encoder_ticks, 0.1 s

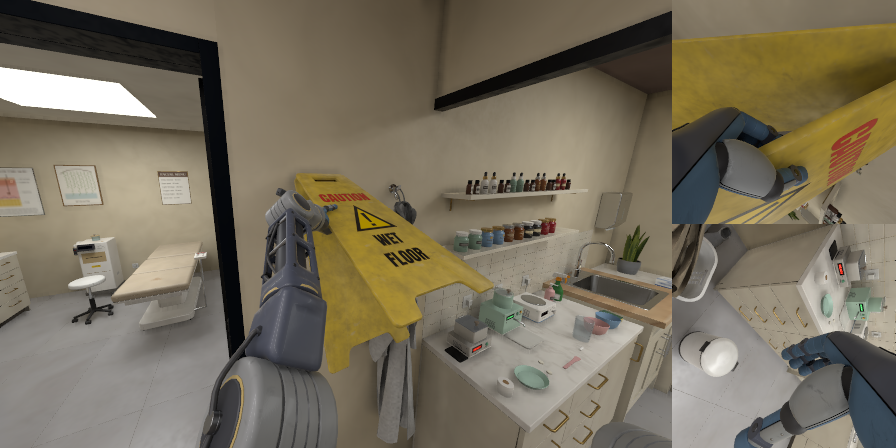R joints 96 56 -40 70 73 60 -144, -40 -761 1173, -39 -33 -86, 89 -38 -26, 80, tips 12 -7 104, 18 85 105, 3 86 105, -11 86 102. L joints 114 -37 106 48 87 52 121, 729 -319 1710, 45 -81 37, -41 18 89, 5, tips 12 -30 104, 17 -47 106, 4 -49 105, -9 -49 99. Torso joints 758. Head -26 12. Camera 146 -42 1804, 88 -43 -20, -44 -90 0
3141,2690,1596,2846,2874,2730,408,80,12,-7,104,18,85,105,3,86,105,-11,86,102,3340,1624,3258,2599,3033,2635,3425,5,12,-30,104,17,-47,106,4,-49,105,-9,-49,99,758,1754,2180

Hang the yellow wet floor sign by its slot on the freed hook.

3141,2690,1597,2846,2874,2730,407,81,12,-7,104,17,86,106,3,86,105,-11,86,102,3320,1632,3269,2650,3059,2609,3363,0,20,-56,92,17,-25,95,4,-39,101,-9,-43,96,758,1755,2181
